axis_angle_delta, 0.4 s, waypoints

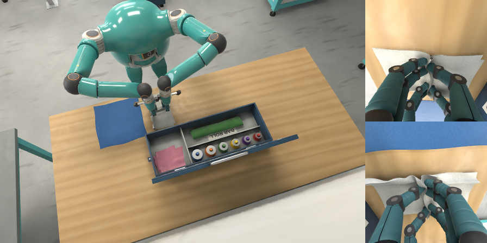R 466 -31 19, -4 7 -100, -100 2 4, 0, tips 0 -11 147, 12 4 147, -12 5 148. L 461 39 19, -2 -6 -100, 100 -4 -2, 0, tips 0 11 145, 12 -6 145, -12 -2 147. Base. Camera 1056 -19 1180, -38 10 -92, 29 96 -2

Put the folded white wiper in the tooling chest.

right position: 0.1 -0.1 1.1; rotation: -0.80 0.36 -0.49 0.2; thumb: 0.0 1.6 -0.8; index: 0.0 -1.1 -0.5; middle: 0.0 -1.4 -0.6
left position: -0.1 0.1 1.1; rotation: 0.65 0.73 0.23 0.2; thumb: 0.0 -1.3 -0.6; index: 0.0 0.8 -0.4; middle: 0.0 1.2 -0.5
base: 0.0 0.0 0.0
